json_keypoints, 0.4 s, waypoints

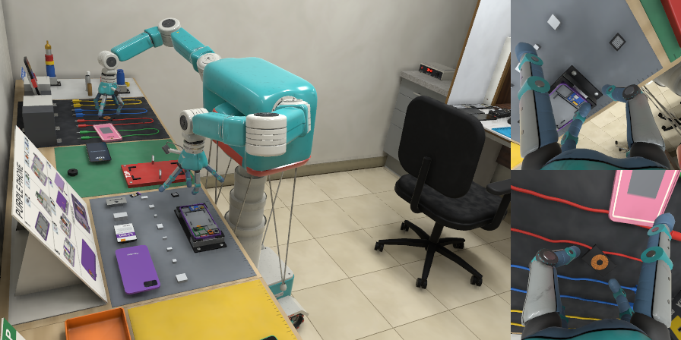R 382 -560 37, 5 6 -100, 80 -60 0, 62, tips 0 -38 123, 92 0 112, 0 38 123, -92 0 112. L 341 199 68, 0 0 -100, -8 -100 0, 27, tips 0 21 123, 93 0 111, 0 -20 123, -96 0 109. Base. Camera 833 1233 740, -50 -73 -46, -85 52 11
{"right": {"points": [376.3, -567.6, 156.1, 349.5, -535.1, 36.5, 415.3, -584.5, 36.6], "thumb": [0.0, -38.1, 123.2], "index": [91.9, 0.0, 112.3], "middle": [0.0, 37.5, 122.9], "ring": [-91.9, 0.0, 112.3]}, "left": {"points": [340.4, 198.8, 187.9, 338.8, 175.5, 67.9, 342.4, 222.5, 68.0], "thumb": [0.0, 20.7, 123.2], "index": [92.9, 0.0, 111.4], "middle": [0.0, -19.9, 123.2], "ring": [-95.8, 0.0, 108.9]}, "base": [0.0, 0.0, 0.000]}

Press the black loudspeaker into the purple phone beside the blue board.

{"right": {"points": [376.3, -567.6, 156.0, 349.5, -535.1, 36.4, 415.2, -584.5, 36.5], "thumb": [0.0, -38.0, 123.1], "index": [95.8, 0.0, 108.4], "middle": [0.0, 37.9, 122.9], "ring": [-95.8, 0.0, 108.4]}, "left": {"points": [355.2, 122.1, 179.7, 355.8, 98.1, 59.7, 356.4, 145.2, 59.6], "thumb": [0.0, 20.0, 122.9], "index": [96.1, 0.0, 108.3], "middle": [0.0, -20.0, 123.1], "ring": [-96.2, 0.0, 108.2]}}
